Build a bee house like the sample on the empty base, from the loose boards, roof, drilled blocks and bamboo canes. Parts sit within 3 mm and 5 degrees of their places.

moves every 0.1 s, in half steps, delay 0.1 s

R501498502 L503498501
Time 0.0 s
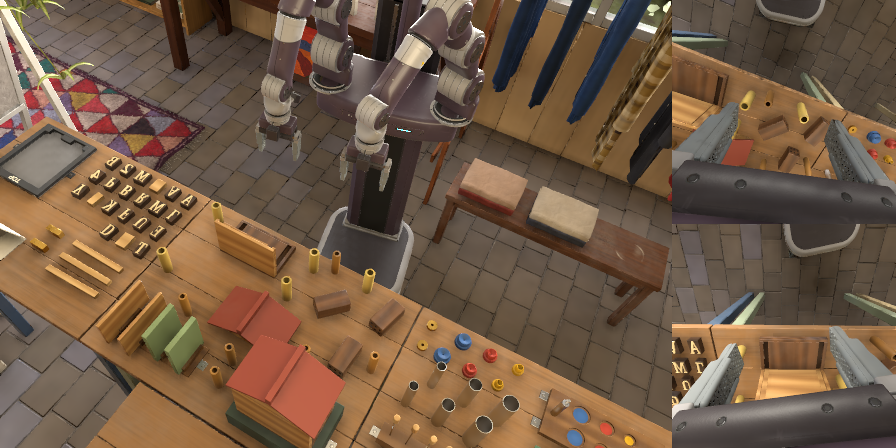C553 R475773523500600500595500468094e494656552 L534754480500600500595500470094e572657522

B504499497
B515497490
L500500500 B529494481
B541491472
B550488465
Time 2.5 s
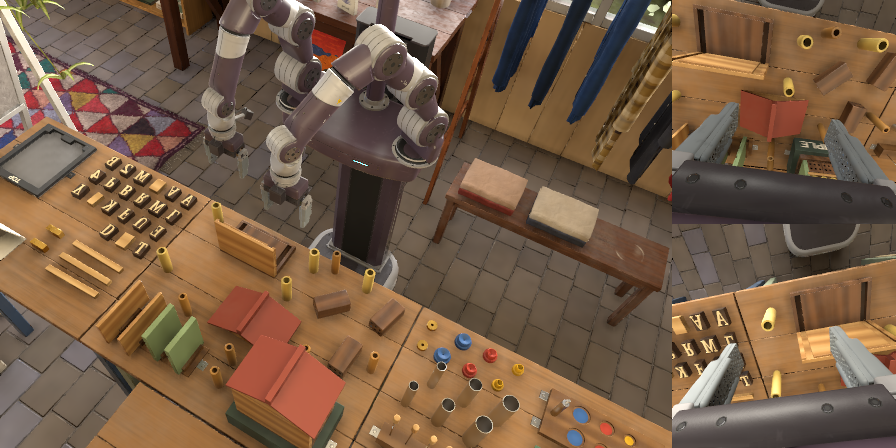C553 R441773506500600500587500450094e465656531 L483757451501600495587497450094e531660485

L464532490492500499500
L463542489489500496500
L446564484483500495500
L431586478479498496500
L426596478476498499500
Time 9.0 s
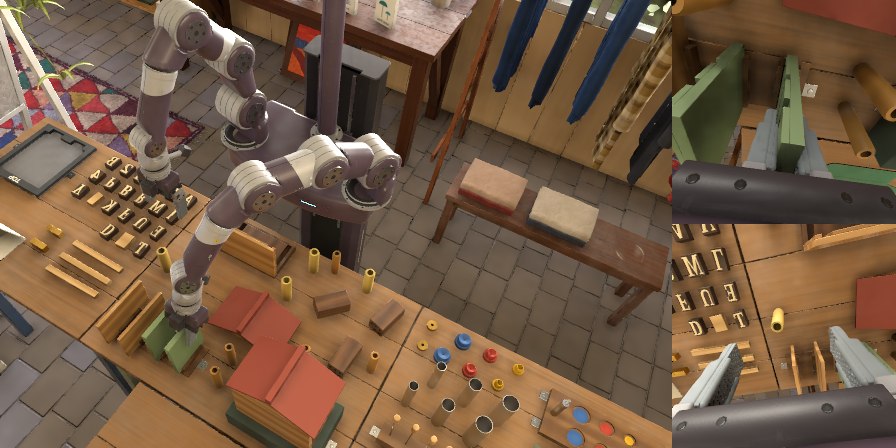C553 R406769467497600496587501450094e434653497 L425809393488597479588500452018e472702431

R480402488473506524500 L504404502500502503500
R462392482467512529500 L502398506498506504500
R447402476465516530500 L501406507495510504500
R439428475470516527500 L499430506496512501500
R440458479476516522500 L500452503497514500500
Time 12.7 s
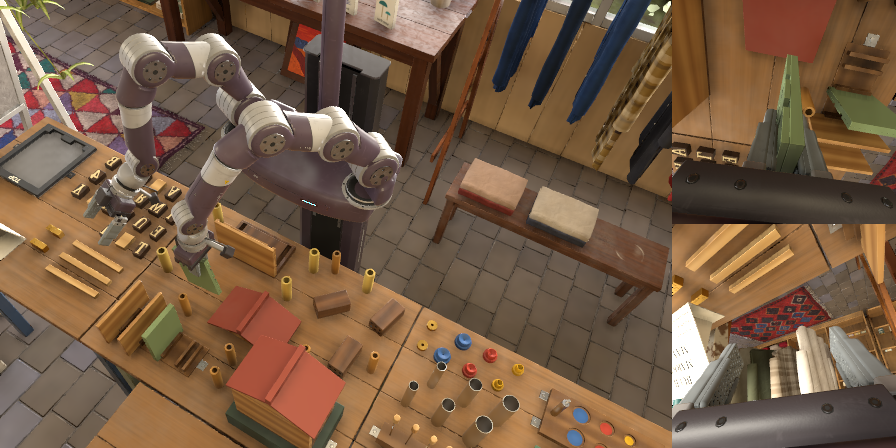C553 R362781455443571460557500418094e413673491 L431789432494600505452501412018e479679449

B454499499
B455499499
B466500499
B482500499
hold
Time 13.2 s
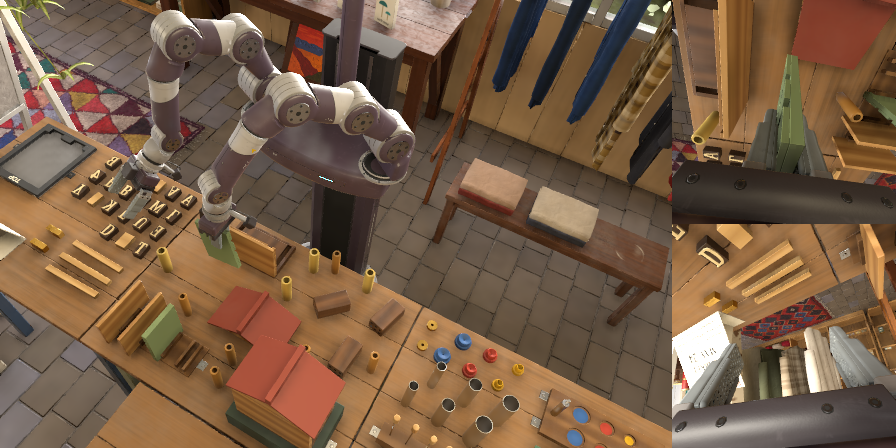C553 R373780476442570459557499418094e422673508 L442788452493600503452500412018e487679466

hold
hold
hold
hold
hold
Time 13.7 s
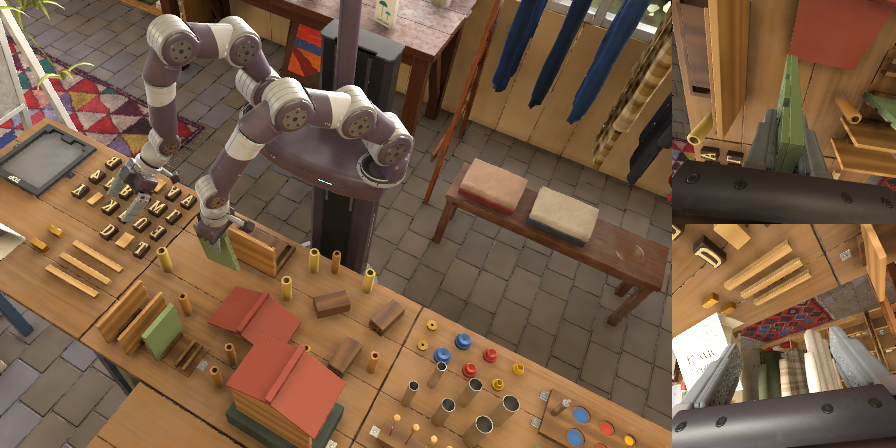C553 R372780474442571459557500418094e422673508 L441788450493600504452500412018e487679466

hold
hold
L501476502500506503500
L503454510498512507500
L504450515498516507500
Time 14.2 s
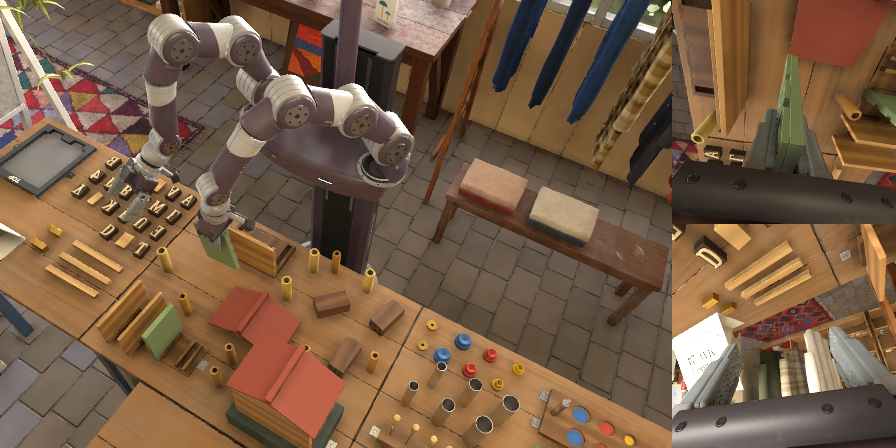C553 R372781473442571459557500418094e422673508 L440784450491600504448499415018e489676467

L504460515499516506500
L503464513499520506500
L501464514501526507500
L503452526500540510500
L506440542499558511500
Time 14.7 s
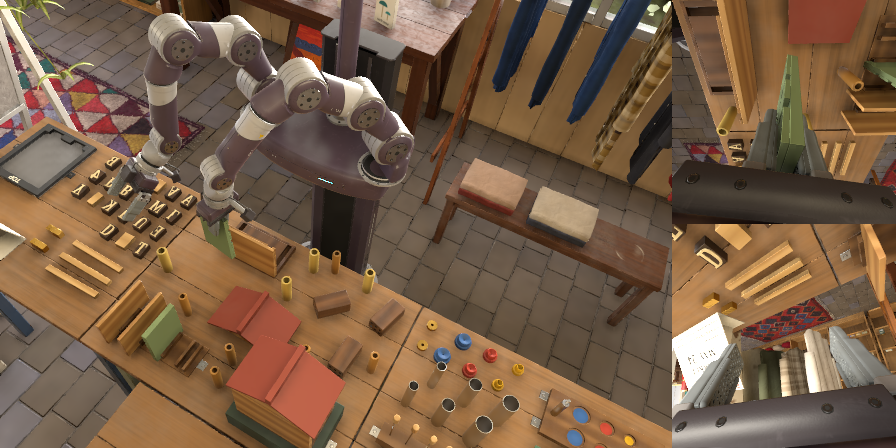C553 R372781473442571459557500418094e422673508 L440774455486599506430494429018e495668470

L508436561497576515500
L510440572498588517500
L511452581501594517500
L511472584501592514500
L512500578504586512500
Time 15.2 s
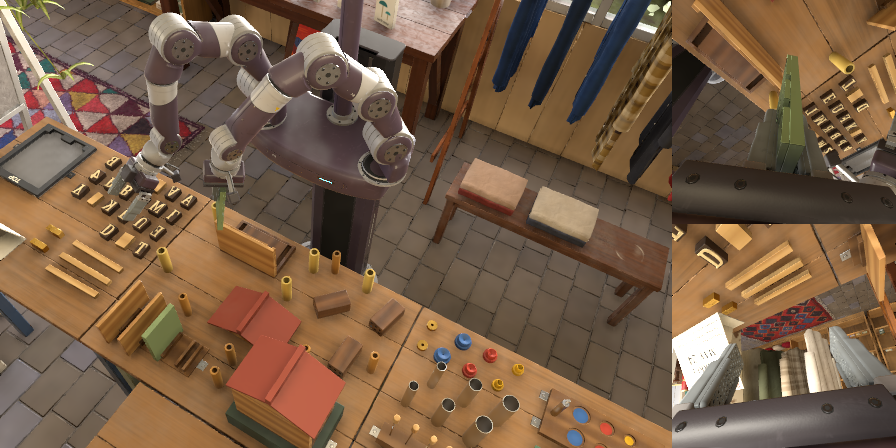C553 R372780474442571459557500418094e422673508 L442761474481597518402481498018e504660478

L511522568506574508500
L511532548505554503500
L508532529506534501500
L508532516504522499500
L507534512503518497500
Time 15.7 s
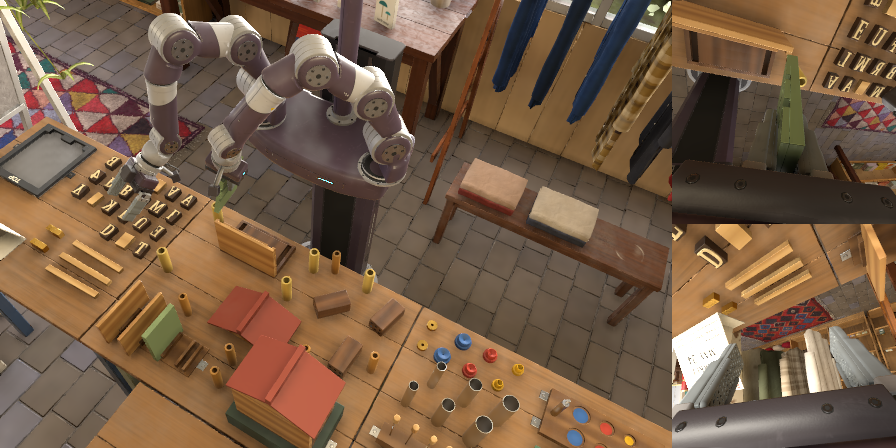C553 R372781474442571459557500418094e422673508 L444768485489595529411478540018e498665480

L508542509505516496500
L506546508505512496500
L504530505503506497500
L504508502500502500500
hold
